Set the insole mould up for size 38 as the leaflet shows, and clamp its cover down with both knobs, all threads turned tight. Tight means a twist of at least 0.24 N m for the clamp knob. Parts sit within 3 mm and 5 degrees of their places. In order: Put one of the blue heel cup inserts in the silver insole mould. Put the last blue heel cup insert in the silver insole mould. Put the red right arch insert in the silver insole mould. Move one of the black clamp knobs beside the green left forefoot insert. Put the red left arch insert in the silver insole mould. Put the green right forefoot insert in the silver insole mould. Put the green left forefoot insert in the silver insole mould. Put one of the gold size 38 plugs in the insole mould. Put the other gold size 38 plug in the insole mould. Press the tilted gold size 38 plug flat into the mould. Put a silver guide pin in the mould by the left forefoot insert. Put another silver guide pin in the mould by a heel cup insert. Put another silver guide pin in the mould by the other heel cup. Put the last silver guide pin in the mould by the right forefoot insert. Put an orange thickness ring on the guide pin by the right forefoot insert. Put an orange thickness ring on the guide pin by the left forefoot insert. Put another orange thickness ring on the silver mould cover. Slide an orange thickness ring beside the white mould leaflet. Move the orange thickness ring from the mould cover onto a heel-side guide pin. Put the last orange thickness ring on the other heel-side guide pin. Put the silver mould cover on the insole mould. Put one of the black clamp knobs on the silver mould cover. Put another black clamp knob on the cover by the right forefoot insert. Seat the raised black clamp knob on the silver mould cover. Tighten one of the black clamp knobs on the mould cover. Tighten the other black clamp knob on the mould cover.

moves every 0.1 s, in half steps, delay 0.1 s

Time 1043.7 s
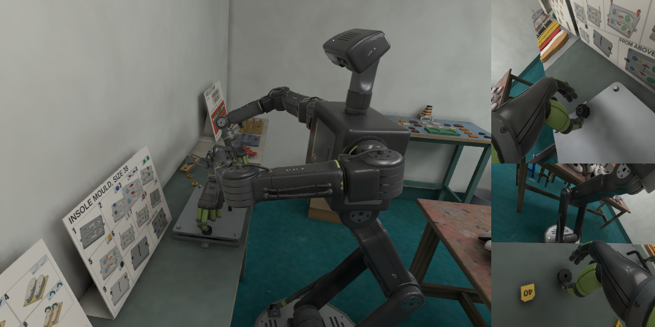C525 R504658579500600500567500426048t515515625i523578625m506578625r490540566l478539559e550578590 L479653459501600500523499597039t515480624i523427625m506426626r490460566l478461559e505589412

R493504504500502500500e482498495 L503532497t500496500i500504500m500506500
R496508501 L501520499t500497500i500504500m500505500
Lt500501500i500504500m500506500
Lt500502500i500499500m500506500
Lt500496499i500501499m500501499r500500499
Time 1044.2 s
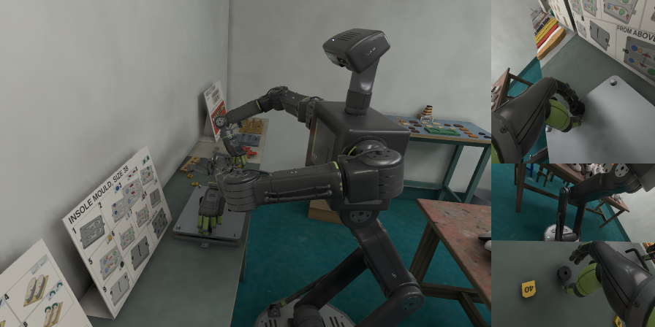C525 R503659580500600500566500425048t515515625i523578625m506578625r490540566l478539559e548577589 L479659459500600500523500597030t515478624i524432625m506434626r490460566l478461559e506593413

Lt501491499i500503499m500502498r500500497l501500498
R501498499 L501498499t500493499
Lt500496500i500502500r500500497l501500497
Lt500496499r500500497e503510503
L503492497r500500497l500500498
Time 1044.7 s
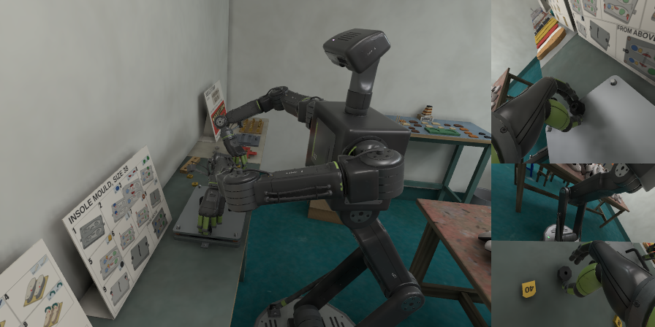C525 R503659580500600500566500425048t515515625i523578625m506578625r490540566l478539559e549577589 L479659459500600500523500597028t515476624i524432625m506434625r490460563l479461556e506593413

L503488497t501494499i499503499m500504499l500499498
L501480499r500499498
L501472499l500499498
L503466497
L503464497501498501500i500503500r500499499e494474497
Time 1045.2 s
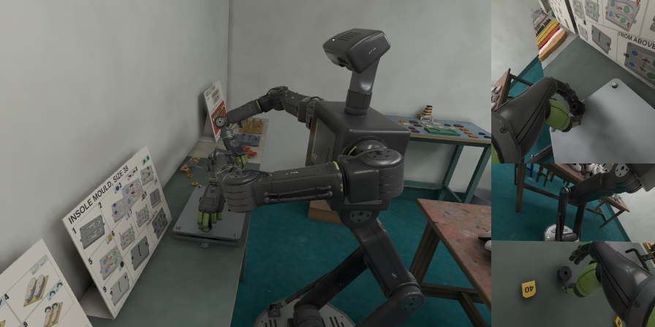C525 R503659580500600500566500425048t515515625i523578625m506578625r490540566l478539559e549577589 L479654459500600500523500597027t515476624i523433625m507435625r490460560l479460553e506593412

L502464496515496502500t501493499r500499499e493474474
L502466493531494502500r500499499e494484449
L500466492544490501500t501492498i500504499r500499498l500499499
L500466492552488501500t500492498
L500466494561488502500i499505499l500499499
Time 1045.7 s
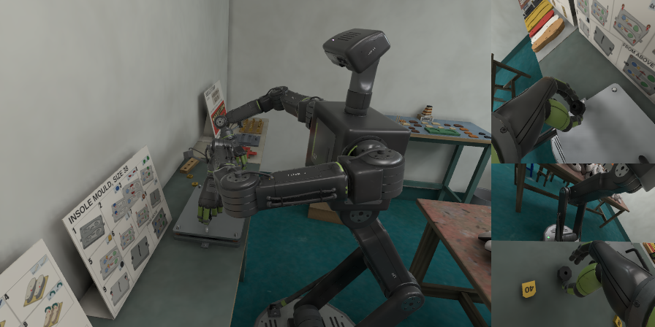C525 R503659580500600500566500425048t515515625i523578625m506578625r490540566l478539559e549577589 L479645459498597525517476596027t515475624i524433625m507435625r490458558l478459552e505588402

L500468497565486503500r499499499
L499474499569486502500
L497478500572484502500e547546406
L497480503572484502500e555550412
L498482504572486502500
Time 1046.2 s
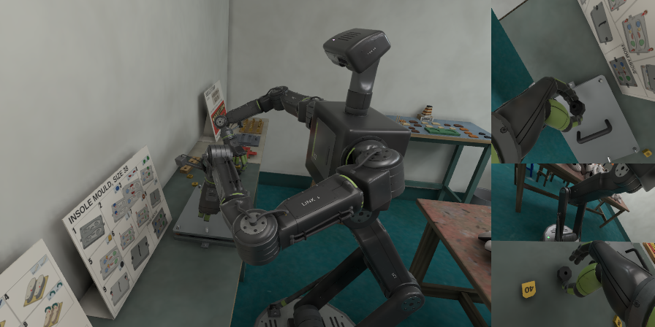C525 R503659580500600500566500425048t515515625i523578625m506578625r490540566l478539559e548577589 L478636461488559580506420560027t515475624i523433625m507435625r490457557l478458552e516600371

L497488506572486502500
L497488506569486502500
L498488507562486503500
L498488507556488503500
L500490506548490502500
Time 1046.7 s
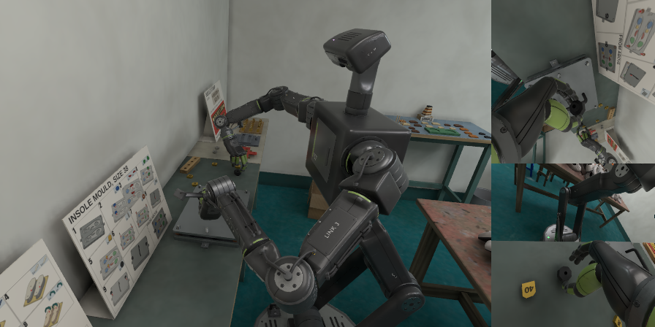C525 R503659580500600500566500425048t515515625i523578625m506578625r490540566l478539559e548577589 L476631464476509597503401510027t515475624i523433625m507435625r490457557l478458552e530613360

L498492504540490502500e537532493
L501494501524494503500
L501496499
hold
hold
